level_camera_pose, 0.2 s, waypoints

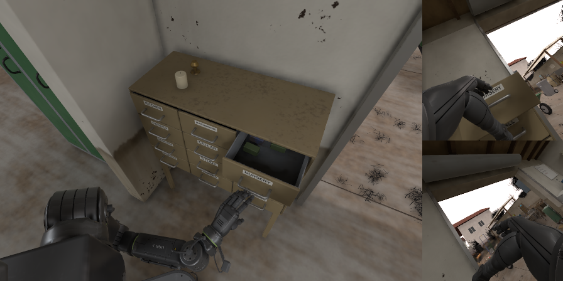R 254 310 -14, 11 -11 99, 93 -34 -14, 81, tips 13 -10 103, 18 89 104, 3 90 105, -11 90 102, -24 88 86. L 82 667 258, 69 47 55, -25 87 -44, 81, tips 13 10 103, 18 -89 104, 3 -90 105, -11 -90 102, -24 -88 86. Camera 840, -3 78 63, 100 4 0
R563578246511489599593466486081t500500500i500500500m500500500r500500500l500500500 L520667314569547555475587456081t500500500i500500500m500500500r500500500l500500500

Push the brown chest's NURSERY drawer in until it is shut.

R563578246511488599593466486081 L526666323570546555475587457081
